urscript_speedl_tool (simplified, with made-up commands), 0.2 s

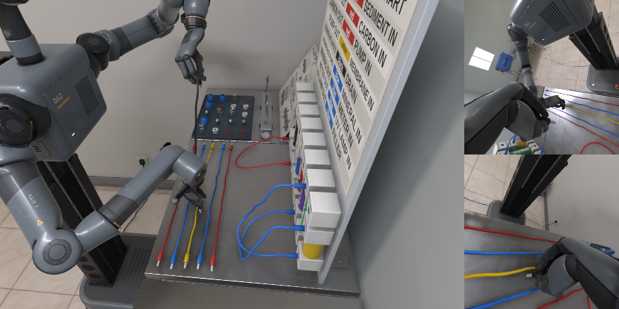R -136 754 603, 37 93 -4, -65 29 70, 5, tips 17 38 122, 25 59 124, 6 59 123, -13 55 121. L -118 407 813, 34 93 -11, 61 -14 78, 4, tips 15 -37 123, 24 -57 125, 6 -59 125, -13 -50 120. Base. Camera 791, -2 67 74, 100 3 0

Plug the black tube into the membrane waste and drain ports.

right: speedl(in_tool([0.000, 0.000, 0.000, 0.00, 0.00, 0.00]), a=5)
right: rq_move(254)
right: set_thumb([0.000, 0.000, 0.000])
right: set_index([0.000, 0.000, 0.000])
right: set_middle([0.000, 0.000, 0.000])
right: set_ring([0.000, 0.000, 0.000])
left: speedl(in_tool([0.000, 0.000, 0.000, 0.00, 0.00, 0.00]), a=5)
left: rq_move(255)
left: set_thumb([0.000, 0.000, 0.000])
left: set_index([0.000, 0.000, 0.000])
left: set_middle([0.000, 0.000, 0.000])
left: set_ring([0.000, 0.000, 0.000])
set_base([0.000, 0.000, 0.00])
